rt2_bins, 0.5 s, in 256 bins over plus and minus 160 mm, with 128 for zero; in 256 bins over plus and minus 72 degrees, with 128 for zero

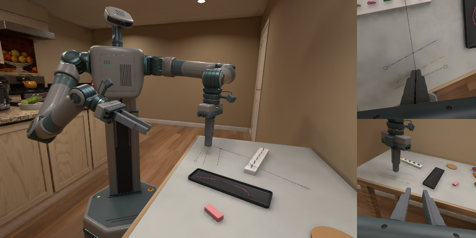R 635 111 128, 36 83 -43, 92 -39 0, 30. L 620 365 49, -2 -1 -100, 62 -79 -1, 1. Camera 1265 58 304, -94 26 -22, 26 97 2

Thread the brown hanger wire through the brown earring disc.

0 128 128 128 128 128 128 195 129 131 124 128 128 129 247
